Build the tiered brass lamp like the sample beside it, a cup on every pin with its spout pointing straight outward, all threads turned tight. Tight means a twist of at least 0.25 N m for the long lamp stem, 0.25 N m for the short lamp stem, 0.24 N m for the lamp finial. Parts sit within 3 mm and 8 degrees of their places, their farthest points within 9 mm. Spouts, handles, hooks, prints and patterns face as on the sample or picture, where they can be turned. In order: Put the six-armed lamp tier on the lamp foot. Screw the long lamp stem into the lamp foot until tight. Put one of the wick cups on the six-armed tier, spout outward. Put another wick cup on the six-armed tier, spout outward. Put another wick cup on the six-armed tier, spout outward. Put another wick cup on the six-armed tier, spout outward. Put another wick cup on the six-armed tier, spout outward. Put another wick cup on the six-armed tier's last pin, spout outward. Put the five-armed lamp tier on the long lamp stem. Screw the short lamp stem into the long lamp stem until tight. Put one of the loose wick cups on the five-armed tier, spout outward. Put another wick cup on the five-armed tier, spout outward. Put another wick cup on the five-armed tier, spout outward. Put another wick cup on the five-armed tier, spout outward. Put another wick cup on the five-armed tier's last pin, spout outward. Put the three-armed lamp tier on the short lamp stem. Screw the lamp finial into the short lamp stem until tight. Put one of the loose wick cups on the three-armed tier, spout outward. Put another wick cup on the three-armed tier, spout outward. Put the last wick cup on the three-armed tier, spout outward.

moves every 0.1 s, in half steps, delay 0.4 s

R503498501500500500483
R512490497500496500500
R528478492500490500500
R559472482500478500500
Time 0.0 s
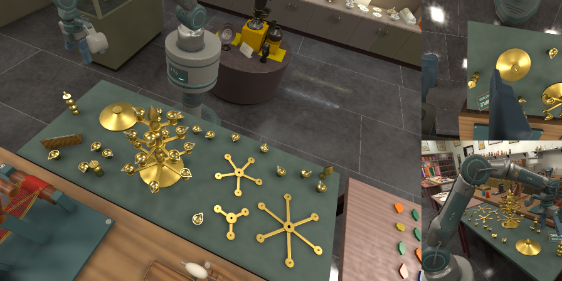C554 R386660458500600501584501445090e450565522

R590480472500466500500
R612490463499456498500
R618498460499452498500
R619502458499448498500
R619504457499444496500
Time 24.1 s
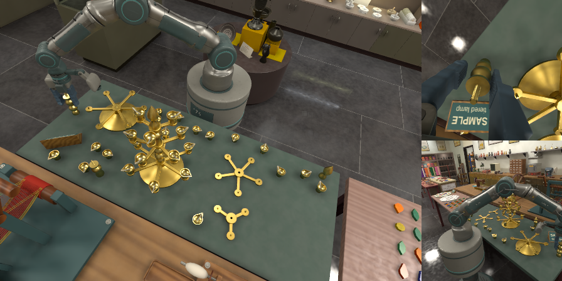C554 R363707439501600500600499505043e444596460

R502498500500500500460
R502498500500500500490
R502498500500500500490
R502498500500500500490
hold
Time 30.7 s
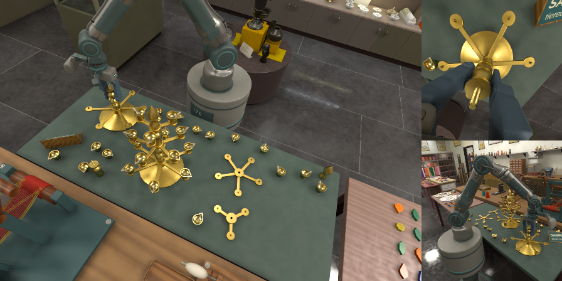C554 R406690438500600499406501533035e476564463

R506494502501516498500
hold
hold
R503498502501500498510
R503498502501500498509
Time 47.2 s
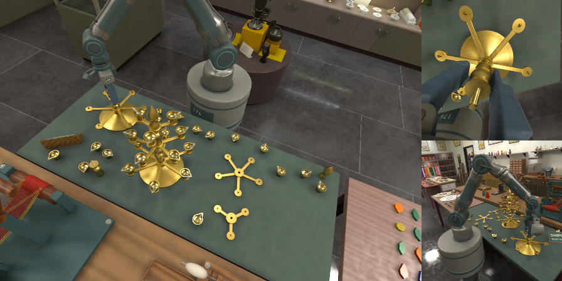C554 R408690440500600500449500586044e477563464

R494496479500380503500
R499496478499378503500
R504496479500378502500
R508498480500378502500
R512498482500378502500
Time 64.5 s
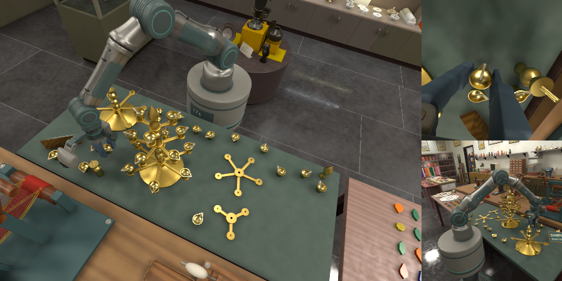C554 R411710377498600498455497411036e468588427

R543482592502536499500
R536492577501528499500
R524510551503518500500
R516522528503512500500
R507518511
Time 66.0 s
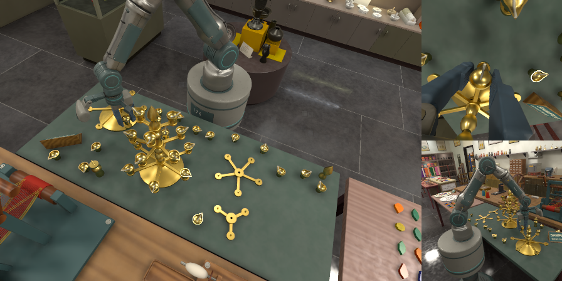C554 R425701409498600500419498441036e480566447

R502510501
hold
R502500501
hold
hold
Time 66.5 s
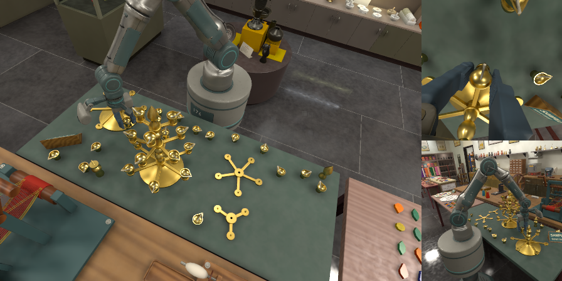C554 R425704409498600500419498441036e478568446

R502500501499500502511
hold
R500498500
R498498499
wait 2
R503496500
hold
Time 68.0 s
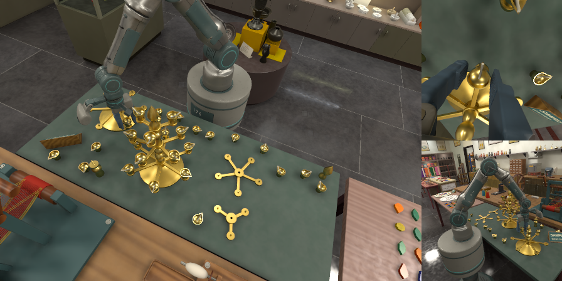C554 R424705409498600499419498441047e478568445

R565396479500490500500
R581402476500488500500
R588408475501486498500
R591412474501484498500
R596418472501484498500
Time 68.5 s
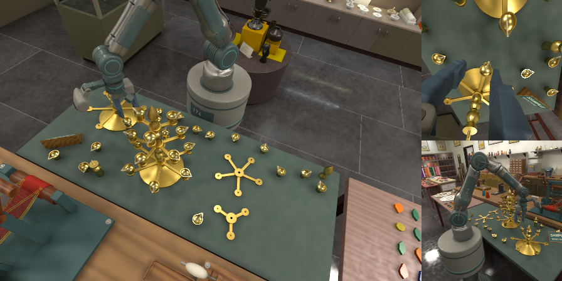C554 R431682406497600499421497439050e490559452

R599422472500482497500
R603426472500480497500
R605432471499478499500
R611438471499478499500
R614444471500476497500
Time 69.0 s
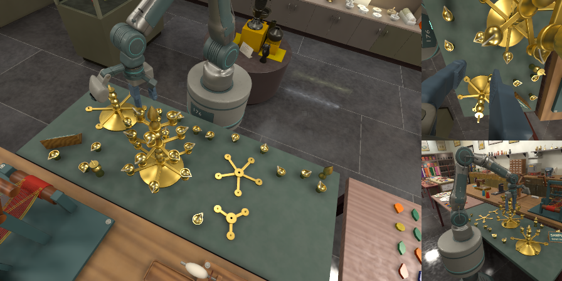C554 R454659399497600500430498429050e511550462

R615448470500474497500
R616456471501472497500
R620462473499472498500
R621470472499472498500
R624478470499470498500
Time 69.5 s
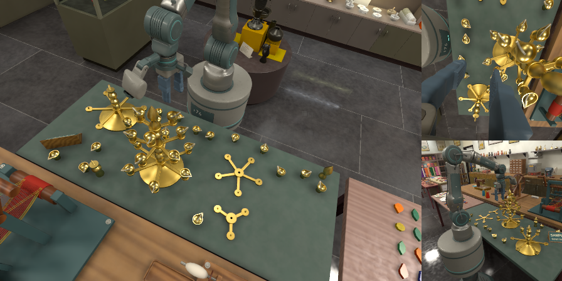C554 R481643392497600499445498417050e524547472

R625486472500470496500
R626494473500470496500
R626504474499472496500
R625512473500472498500
R625518473500472498500
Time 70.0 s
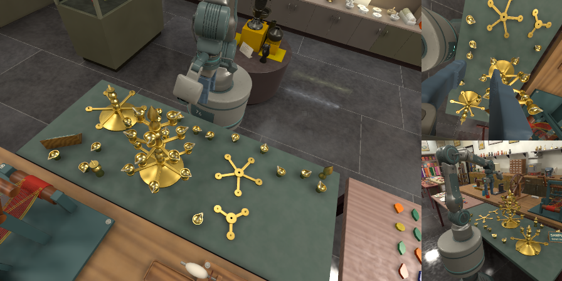C554 R512635384497600498468497405050e528547476

R623526474500474498500
R620534474500476496500
R619542476500480496500
R616550477500482496500
R615556477500482498500
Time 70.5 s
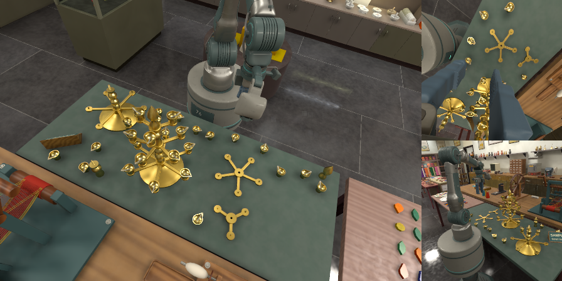C554 R544637377498600498493498400050e530547470

R610562476498484498500
R606568477498486498500
R603574480498486498500
R600578480498488498500
R597582479498490498500
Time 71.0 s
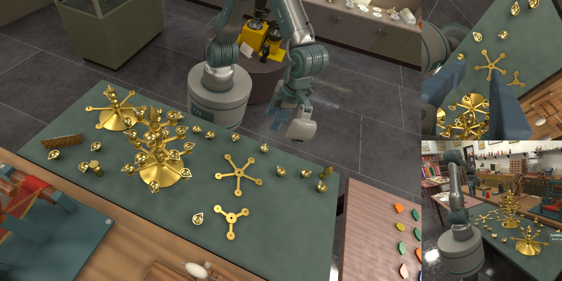C554 R574649370499600499510499401050e539551456

R593586481500490498500
R591590482500492498500
R588592481498492498500
R582596483499494498500
R578600485499494498500
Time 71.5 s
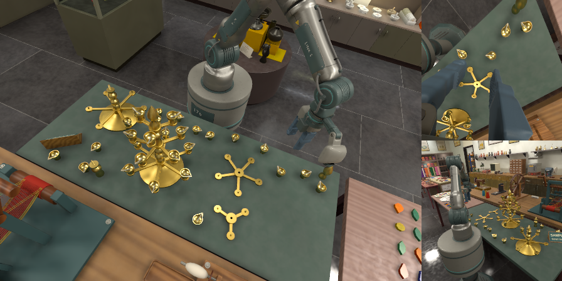C554 R600669365499600498521498402050e554559440

R570604485
R559602487499496498500
R540584492
R522564496
R508534500
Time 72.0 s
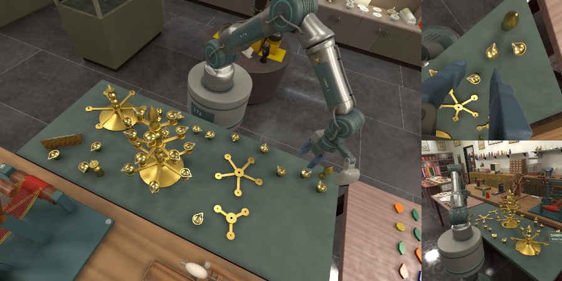C554 R621693360499600499527499404050e571574426

hold
hold
hold
hold
hold
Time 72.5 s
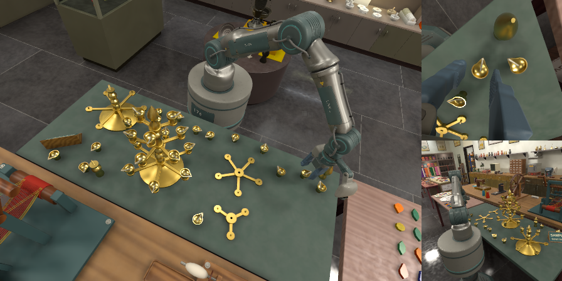C554 R629710358500600498528498404050e580587419

R498498501
R495498503
hold
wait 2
R499510504498498499500
R498526506498496501500
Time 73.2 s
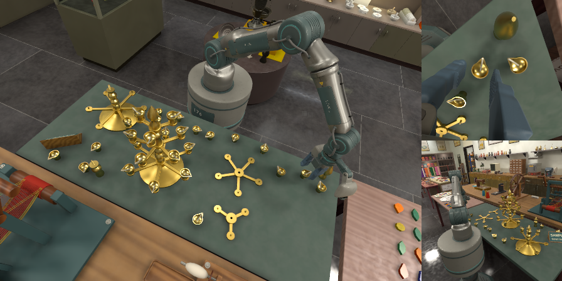C554 R628710358500600498528498404050e580587419

R496540507
R498542506500498500494
R496532505
R498518506
R498506506
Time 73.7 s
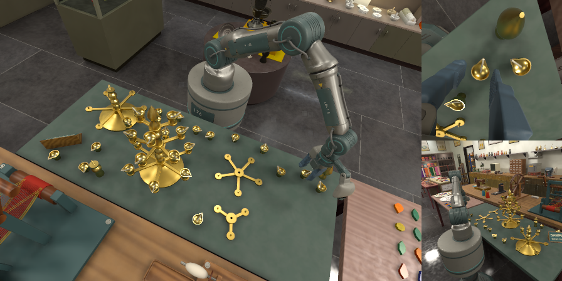C554 R628714359500600497530497404050e581588418

hold
hold
R499496502500500500489
hold
hold
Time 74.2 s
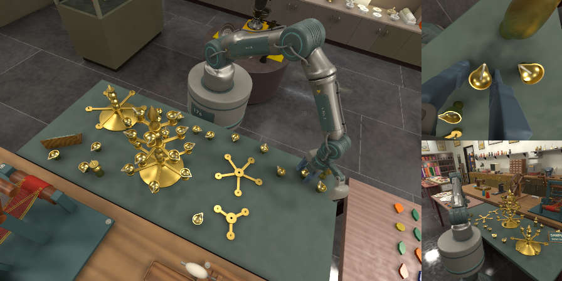C554 R628720360500600498530498405044e582591416

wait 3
R494478505
R484460505500496500500
R452448512500492500500
R420450520499490502500
R397452528500486500500
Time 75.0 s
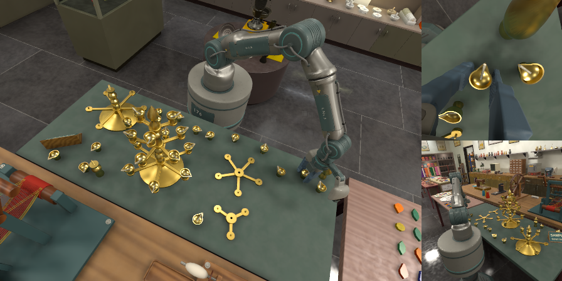C554 R628720360500600498530498405036e582591416

R386458533500484500500
R379466534501480503500
R377470536501478503500
R378472537501478503500
R377474539501478503500
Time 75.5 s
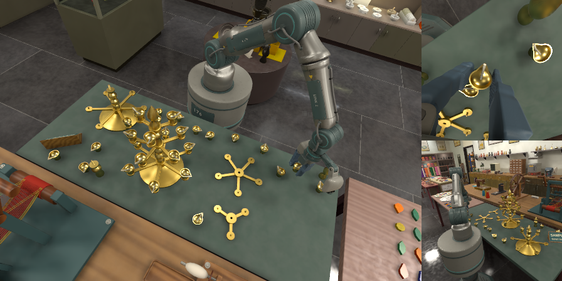C554 R613709363501600497537497407036e572578421

R378478542501476503500
R379480544502474501500
R379482547502474501500
R379484548500474503500
R380486550500474503500
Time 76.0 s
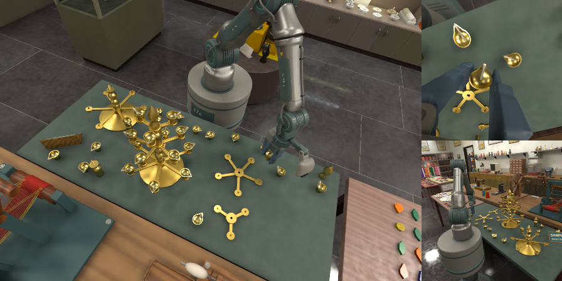C554 R582702372501600497554497416036e554564430

R380488551500476503500
R380490554501478501500
R380490555501478502500
R383490556500478503500
R383492557501482504500
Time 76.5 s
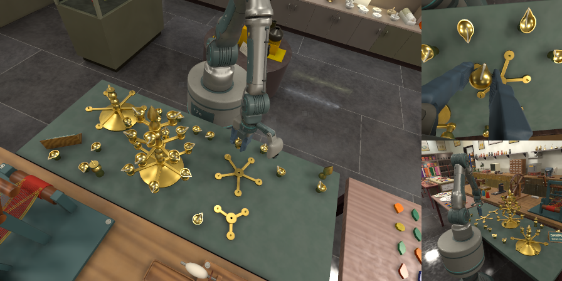C554 R551698384502600498572497431036e538556440

R382494562502484503500
R384494563502486503500
R385496565500488504500
R385496565502490503500
R386496566502492504500
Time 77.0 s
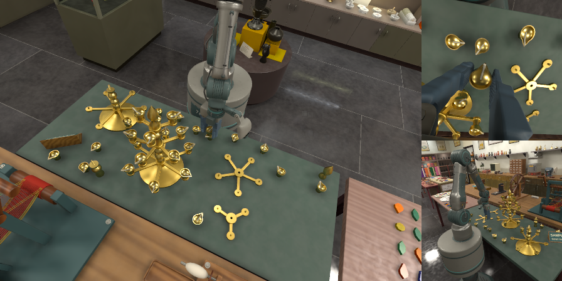C554 R521696398503600498584497446036e525551451

R387496570502494504500
R389496573502494504500
R389496574
R390498576504498503500
R392498577504498503500
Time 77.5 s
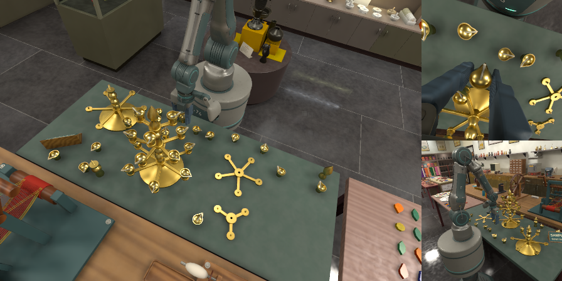C554 R491695414503600498590497456036e516550459

R393498578
R395498579502498504500
R396500582
R397502583
R401504583
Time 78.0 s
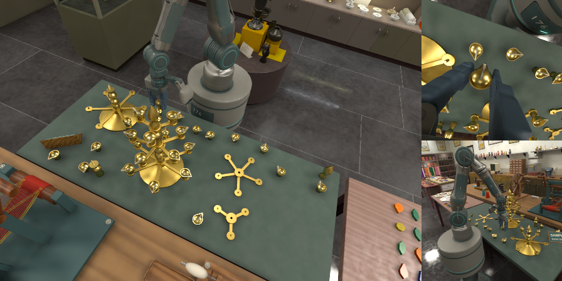C554 R464695433503600498591497459036e505551465

R408510578
R431516561
R454520540
R478514519
R492504506
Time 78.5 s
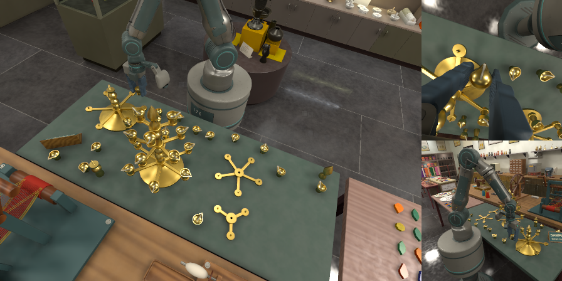C554 R438696454502600498592497460036e491555471

hold
hold
hold
hold
hold
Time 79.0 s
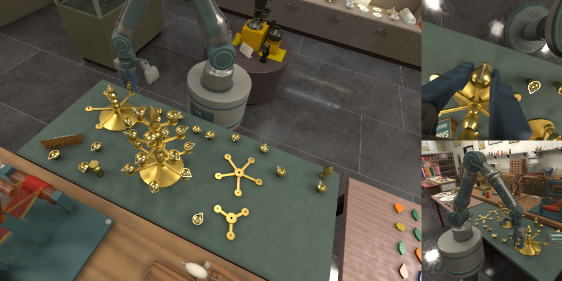C554 R427700463502600499592498460036e482559473

R504498500
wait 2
R502496499
hold
R504498498
R505504498499500498500
R505508498
R503510501
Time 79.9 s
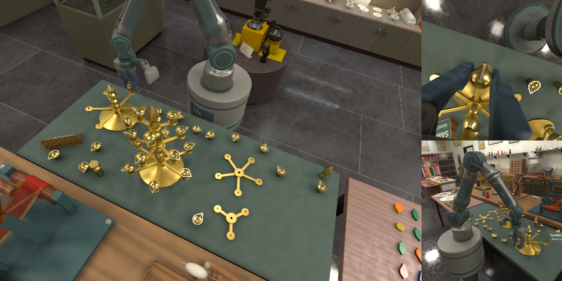C554 R427699463502600499591498460036e482558473

R503510501
R503510501
R503510501
R503512501
R502510499
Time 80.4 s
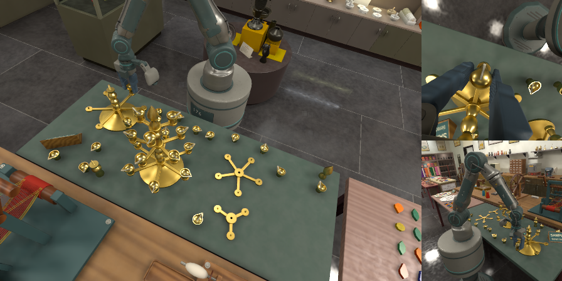C554 R427702462503600499591497460036e481559473

hold
hold
R502500499500500500511
hold
R504498498
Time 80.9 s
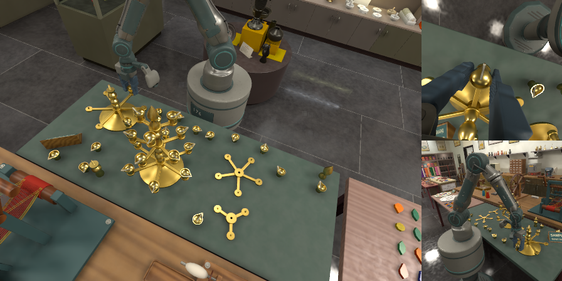C554 R427704462502600499591498460036e478561472

R506496499
hold
hold
hold
R503476501
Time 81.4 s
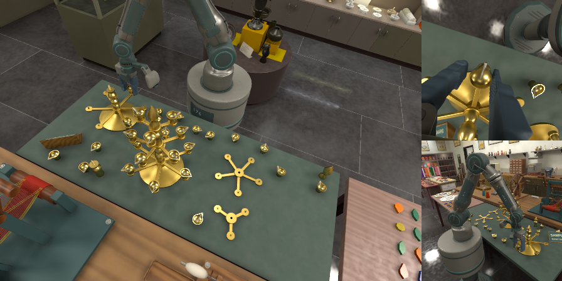C554 R427705462502600499591498460047e478561472

R504452500500500500503
R509440496500498500500
R518446487500494500500
R541460469500486500500
R568474450500478500500
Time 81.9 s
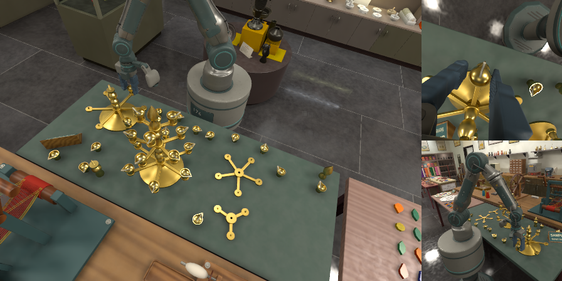C554 R428702462502600499591498460047e480560472

R588488434500470500500
R596496428499466498500
R600500427499460498500
R602502428500458498500
R603504426498454498500
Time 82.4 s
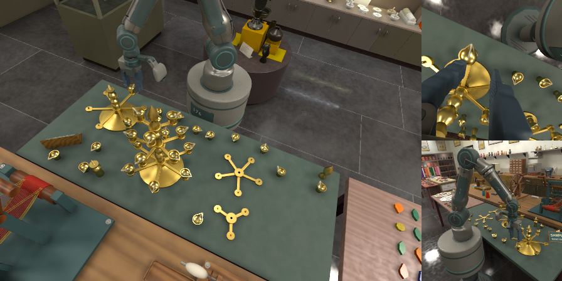C554 R438692454502600499596498471050e493554472

R602504427498452498500
R604504429498450498500
R605502430498448498500
R606502432498446498500
R606504435499446497500
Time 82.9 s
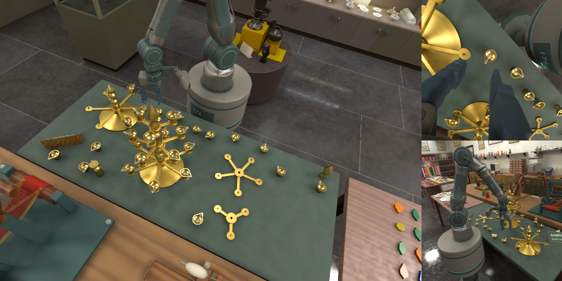C554 R463692435502600501600498508050e506550467

R609504437499446497500
R610504439497446496500
R613504443497448498500
R614504446497448497500
R617504453500448497500
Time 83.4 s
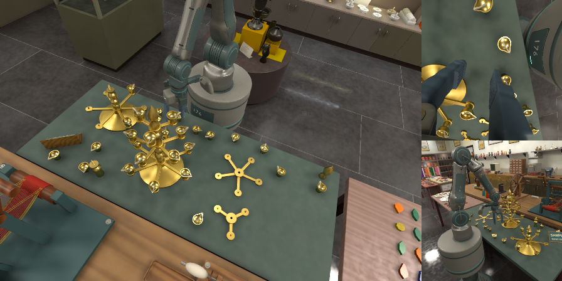C554 R489693418501600503585498552050e516550462

R618506457499450496500
R615512462498454497500
R606518468498458497500
R580524478499470498500
R549528488499482498500
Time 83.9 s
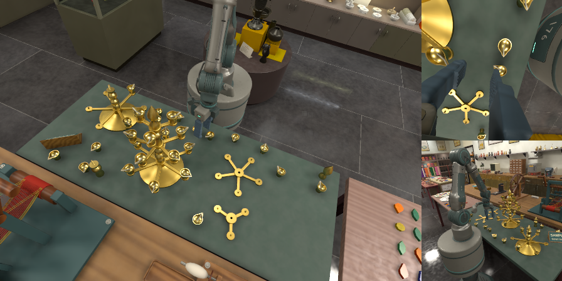C554 R518695404500600503553497585050e524550455

R522520495499492496500
hold
hold
hold
hold
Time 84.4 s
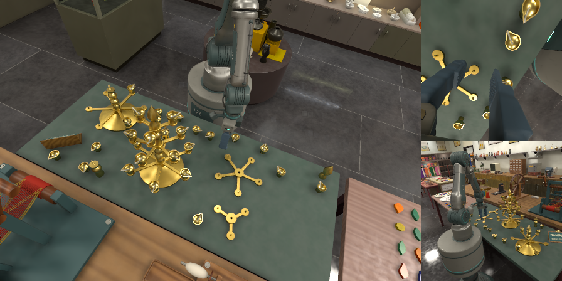C554 R538701397499600503527497596050e533554445

hold
hold
R499498502
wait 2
B500497500
B500489500
B500477500
B500465501
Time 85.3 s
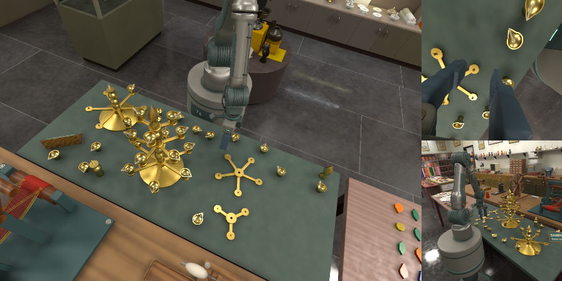C554 R539701397501600502527497596050e533554444

B500454501
B500445501
B500438500
B500433501
B500432501
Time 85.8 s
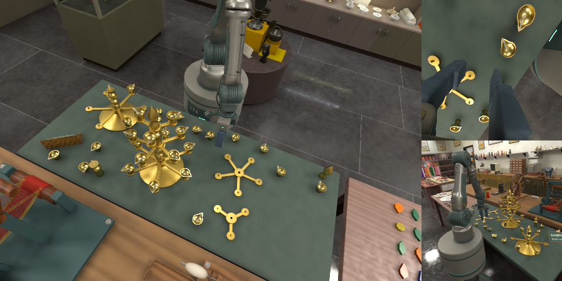C554 R532701402501600503527497596050e526554448

B500433501
R501498502 B500436500
B500442501
B500450501
B500460501
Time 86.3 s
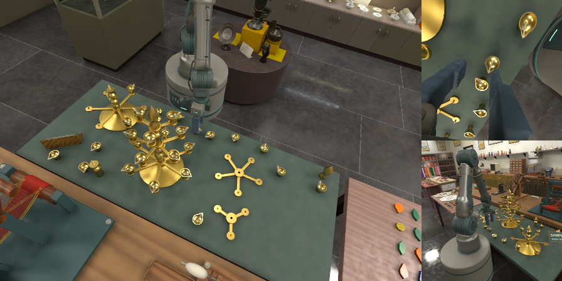C554 R505701419501600502527497596050e499554466

B500471500
B500483500
hold
hold
hold
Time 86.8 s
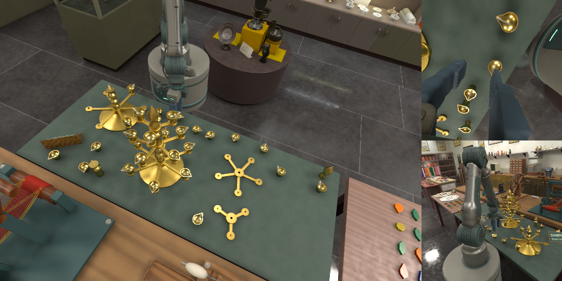C554 R481701435501600502526497596050e476554481

hold
hold
R511508516500494500500
R524520529500486500500
R527534530500484500500
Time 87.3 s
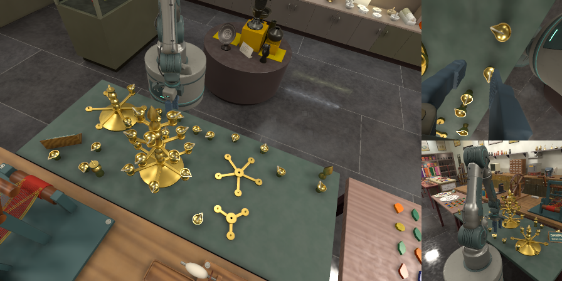C554 R478701437501600502526497596050e472554483

R520542524500488500500
R509530515500494500500
R503510508
hold
hold
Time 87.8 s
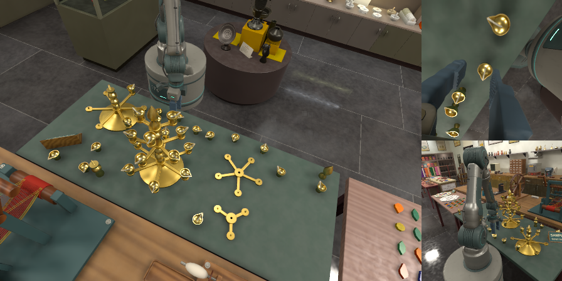C554 R482705441500600503519497598050e475555481

R500512500
R500526498
R500540498
R498542500500500500494
R498534500
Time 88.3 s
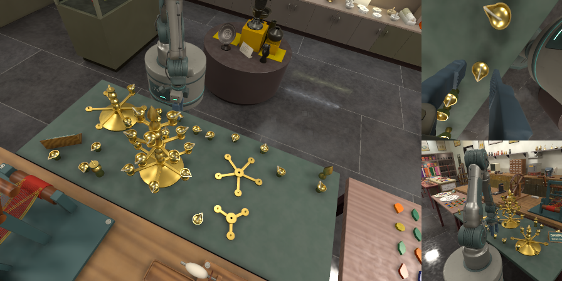C554 R483709442500600503516497599050e476557477

R498518498
R500506498
hold
hold
R500498502500498500489
